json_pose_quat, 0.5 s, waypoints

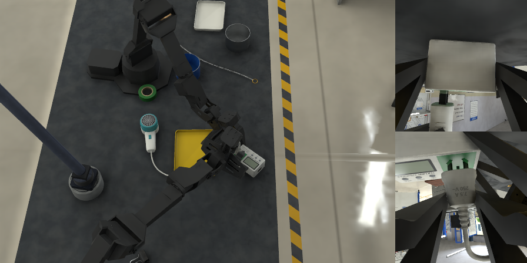R 450 161 81, 40 72 -57, -86 51 4, 23. L 445 184 28, 68 -42 -60, 52 85 0, 55. Camera 516 -652 1454, -12 53 -84, 98 18 -3
{"right": {"position": [0.450, 0.161, 0.081], "rotation": [0.395, -0.428, 0.775, 0.245], "gripper": 0.023}, "left": {"position": [0.445, 0.184, 0.028], "rotation": [0.430, 0.241, 0.862, -0.121], "gripper": 0.055}}

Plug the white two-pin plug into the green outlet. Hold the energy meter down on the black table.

{"right": {"position": [0.450, 0.160, 0.073], "rotation": [0.392, -0.431, 0.775, 0.243], "gripper": 0.013}, "left": {"rotation": [0.429, 0.242, 0.862, -0.121], "gripper": 0.045}}
